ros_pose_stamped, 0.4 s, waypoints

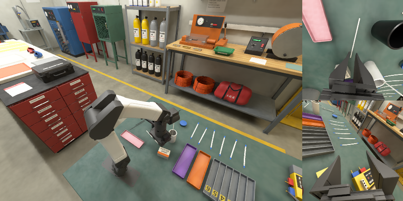R 311 -364 114, 66 69 -30, 71 -43 56, 75. L 287 228 38, 5 -1 -100, 92 -38 5, 18. Camera -86 42 656, 67 38 -64, 49 -87 0
right_pose: {position: {x: 0.3112, y: -0.3642, z: 0.1137}, orientation: {x: -0.607, y: -0.531, z: -0.589, w: 0.056}}
right_gripper: {position: 0.0750}
left_pose: {position: {x: 0.2867, y: 0.2281, z: 0.0376}, orientation: {x: 0.831, y: 0.556, z: 0.019, w: 0.019}}
left_gripper: {position: 0.0176}

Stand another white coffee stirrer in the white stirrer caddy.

left_pose: {position: {x: 0.2895, y: 0.2274, z: 0.0136}, orientation: {x: 0.831, y: 0.556, z: 0.019, w: 0.020}}
